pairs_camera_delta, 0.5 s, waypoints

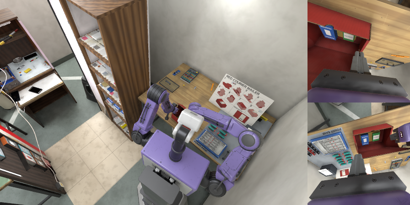R 292 115 1201, 21 33 92, -69 -62 38, 0. L 191 60 1404, 44 13 89, -74 -52 44, 2. Base. Camera 1442, 0 -58 -82

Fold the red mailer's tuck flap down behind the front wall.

R: position x=-40 y=-58 z=+44 rotation rx=-7.1 ry=-8.9 rz=+5.6 | L: position x=-1 y=+0 z=+2 rotation rx=-0.7 ry=-0.5 rz=+0.1 grip=-1 | base forward=+0 left=+0 turn_left=+0.0
